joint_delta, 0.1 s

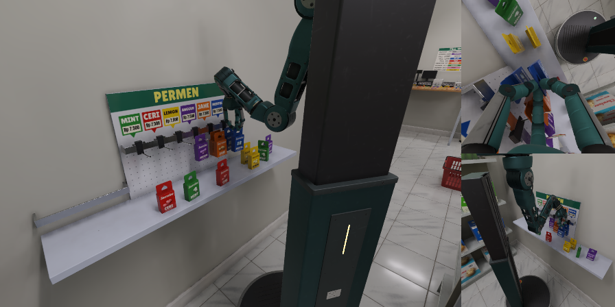R joints -42 9 116 -47 -104 -132, 397 156 231, 7 -12 -99, -87 47 -12, 1, tips 0 -8 152, 10 6 153, -7 4 152. Torso joints 843. Base. Camera -556 385 508, 90 -19 -38, -21 -98 -3

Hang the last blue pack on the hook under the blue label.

R486512472469504506499t500504498i493497497m505497497 B500500500
